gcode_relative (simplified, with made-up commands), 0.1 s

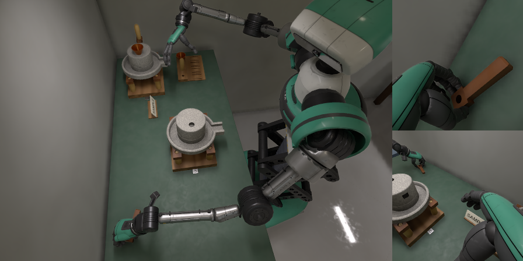R 543 -226 280, -41 44 -80, 76 65 -3, 96, tips 15 -23 117, 21 117 118, 4 117 119, -13 118 115, -27 112 97. L 628 489 17, 0 25 -97, -100 2 1, 25, tips 16 -28 124, 23 -68 125, 5 -69 125, -13 -62 122, -28 -64 109. Base. Camera 354 615 976, 8 -55 -83, -99 -15 0

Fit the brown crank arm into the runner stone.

T2 G91 G1 X-1.8 Y-1.2 Z7.0 A0.0 B0.0 C-1.0 S10.5
